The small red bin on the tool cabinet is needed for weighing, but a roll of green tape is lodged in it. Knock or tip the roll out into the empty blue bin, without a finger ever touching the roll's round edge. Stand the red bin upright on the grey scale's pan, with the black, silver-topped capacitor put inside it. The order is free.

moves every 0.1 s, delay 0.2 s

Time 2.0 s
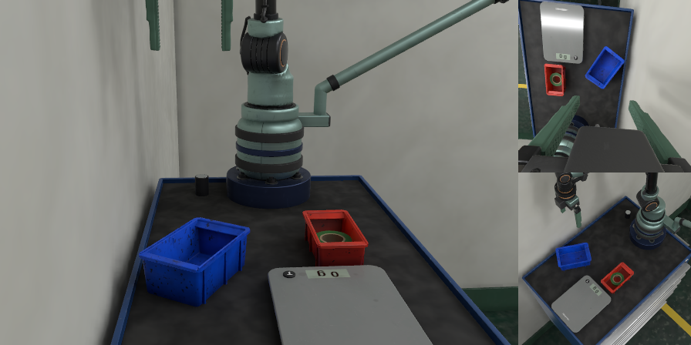C518 R475517426500600500400500490080

hold
R506506501
R515514501
R526525502
R535535505
R540540507
R540542509
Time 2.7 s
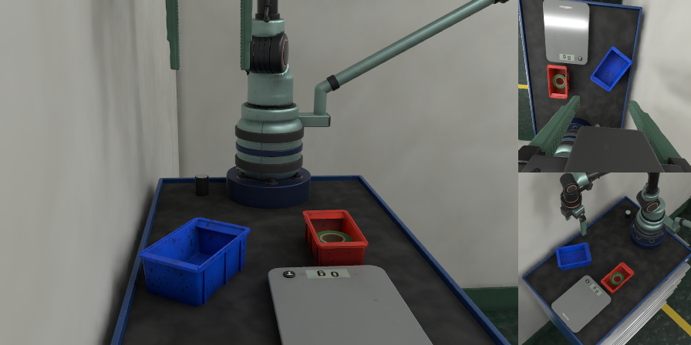C518 R484525427500600500400500490080

R539542512
R538542514
R536541515
R534541517
R533542519
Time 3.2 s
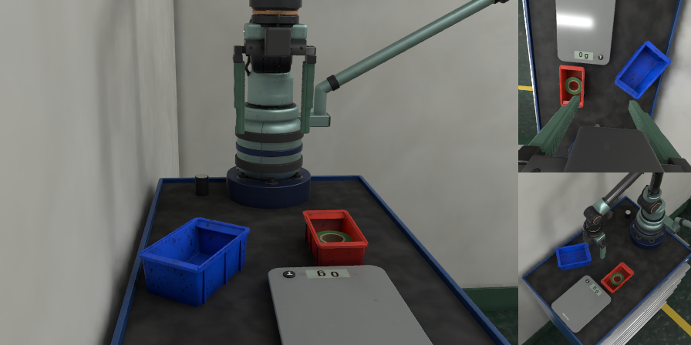C518 R507550434500600500400500490080

R531542520
R529542521
R528542522
R523536520
R516527516
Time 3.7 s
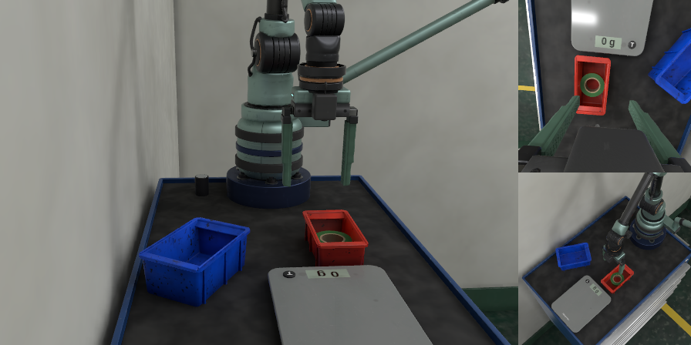C518 R524573445500600500400500490080

R509517510
R504507504
hold
hold
hold
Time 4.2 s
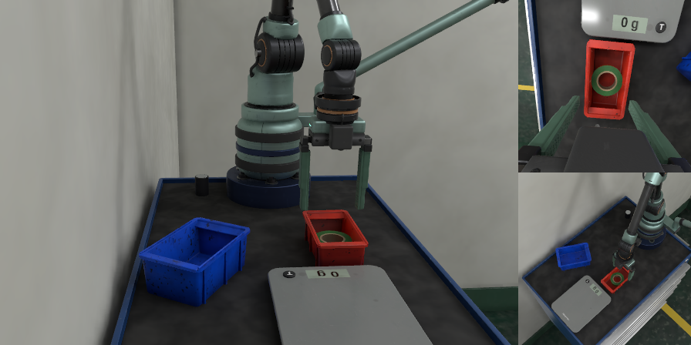C518 R528581450500600500400500490080

hold
R499508500
R499517500
R499523500
R500524500
R500521500
R500515500
